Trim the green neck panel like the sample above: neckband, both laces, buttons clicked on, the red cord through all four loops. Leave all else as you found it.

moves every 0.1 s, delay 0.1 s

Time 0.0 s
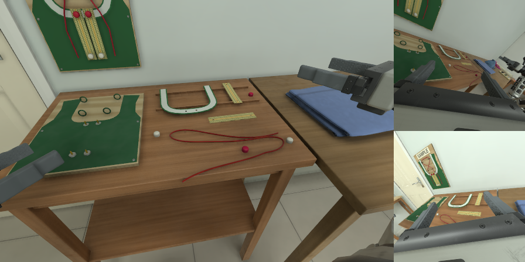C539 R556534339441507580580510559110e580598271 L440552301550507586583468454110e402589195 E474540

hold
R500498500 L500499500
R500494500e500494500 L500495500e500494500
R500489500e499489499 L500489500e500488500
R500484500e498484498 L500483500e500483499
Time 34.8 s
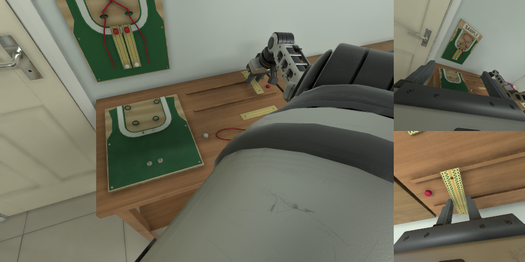C551 R554622412488592537405500469030e568578318 L415548272508507599594468494110e426585159 E448552

R463501464
R462502464e494519476
R462502464
R462501464
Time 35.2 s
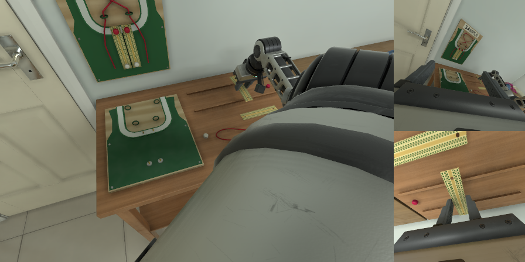C551 R540622398488592537405500469030e567584310 L415548272508507599594468494110e426585159 E448552

R462501465
R462501465
R462501464
R462501464
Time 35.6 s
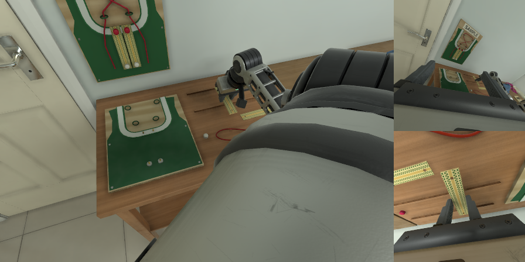C551 R522622381488592537405500469030e563591299 L415548272508507599594468494110e426585159 E448552

R462502465
R462501465
R462501464
R462501464499499500500
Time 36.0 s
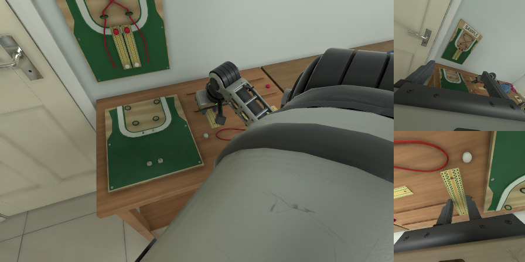C551 R507623367488592537405500469030e559595295 L415548272508507599594468494110e426585159 E448552

R462501465
R462501465
R462501465
R463500465
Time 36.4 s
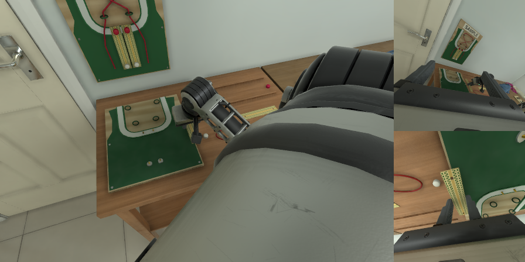C551 R491623352488592536405500468030e550599290 L415548272508507599594468494110e426585159 E448552

R465501467
R470501472
R482500483
hold
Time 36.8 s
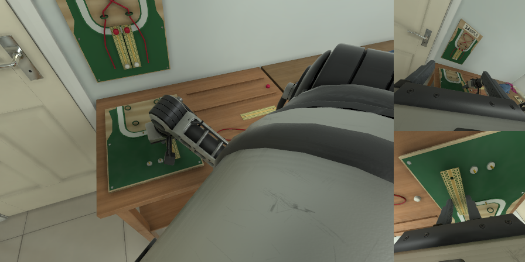C551 R475623337488592536405500468030e539601285 L415548272508507599594468494110e426585159 E448552

hold
hold
hold
hold
hold
